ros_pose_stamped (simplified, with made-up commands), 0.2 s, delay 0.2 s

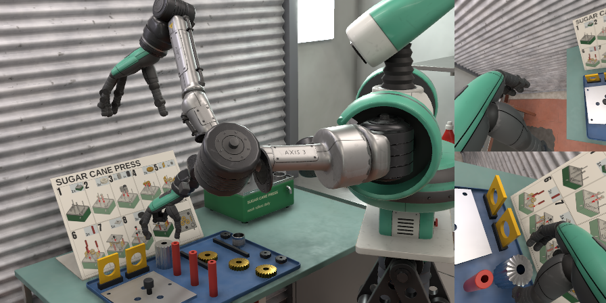R 627 -102 102, 1 1 -100, 97 23 1, 66, tips 15 6 124, 23 87 125, 7 88 125, -10 40 66, -21 39 60. L 504 208 526, 0 0 -100, -100 0 0, 96, tips 15 12 123, 21 -106 124, 4 -106 125, -13 -107 122, -28 -104 102. Base. Camera -48 1209 739, 33 -91 -26, -94 -33 -4
right_pose: {position: {x: 0.6269, y: -0.1016, z: 0.1022}, orientation: {x: 0.619, y: 0.785, z: 0.005, w: 0.001}}
right_gripper: {position: 0.0662}
right_thumb: {thumb_x: 0.0149, thumb_y: 0.0064, thumb_z: 0.1239}
right_index: {index_x: 0.0233, index_y: 0.0874, index_z: 0.1250}
right_middle: {middle_x: 0.0066, middle_y: 0.0877, middle_z: 0.1250}
right_ring: {ring_x: -0.0097, ring_y: 0.0404, ring_z: 0.0660}
right_little: {little_x: -0.0213, little_y: 0.0393, little_z: 0.0599}
left_pose: {position: {x: 0.5045, y: 0.2075, z: 0.5260}, orientation: {x: 0.708, y: -0.707, z: 0.000, w: 0.001}}
left_gripper: {position: 0.0960}
left_thumb: {thumb_x: 0.0151, thumb_y: 0.0120, thumb_z: 0.1231}
left_index: {index_x: 0.0211, index_y: -0.1057, index_z: 0.1242}
left_middle: {middle_x: 0.0040, middle_y: -0.1062, middle_z: 0.1253}
left_ring: {ring_x: -0.0125, ring_y: -0.1069, ring_z: 0.1215}
left_little: {little_x: -0.0281, little_y: -0.1044, little_z: 0.1022}
base: {forward: 0.0000, left: 0.0000, turn_left: 0.000}

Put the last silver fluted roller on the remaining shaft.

right_pose: {position: {x: 0.6275, y: -0.1044, z: 0.0939}, orientation: {x: 0.619, y: 0.785, z: 0.002, w: -0.002}}
right_gripper: {position: 0.0665}
right_index: {index_x: 0.0237, index_y: 0.0872, index_z: 0.1250}
right_middle: {middle_x: 0.0066, middle_y: 0.0875, middle_z: 0.1250}
right_little: {little_x: -0.0211, little_y: 0.0385, little_z: 0.0596}
left_pose: {position: {x: 0.5046, y: 0.2076, z: 0.5260}, orientation: {x: 0.708, y: -0.707, z: 0.000, w: 0.001}}
base: {forward: 0.0001, left: 0.0001, turn_left: 0.000}
